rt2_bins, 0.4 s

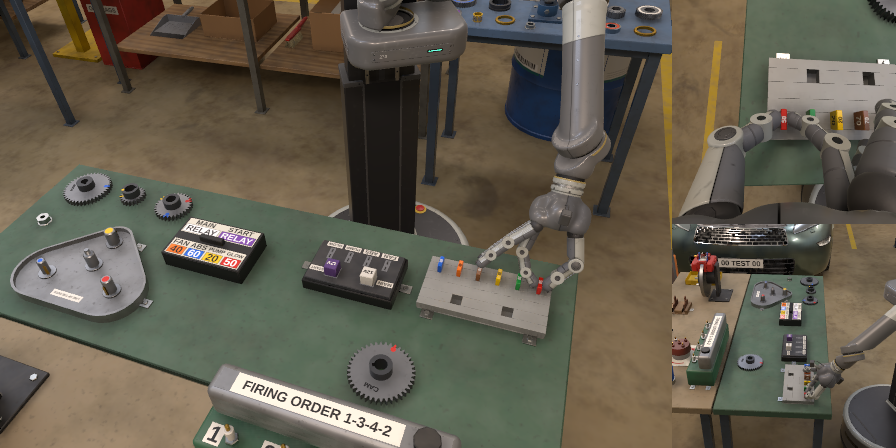R 701 186 48, 49 -32 -81, -50 -87 4, 4, tips 0 -15 176, 30 118 162, 0 12 178, -30 119 162. Base. Camera 1395 -250 914, -73 4 -68, 12 99 -7

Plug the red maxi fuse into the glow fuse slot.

0 118 104 162 128 128 128 255 128 149 113 128 120 133 128 99 102 128 123 132 128 128 128
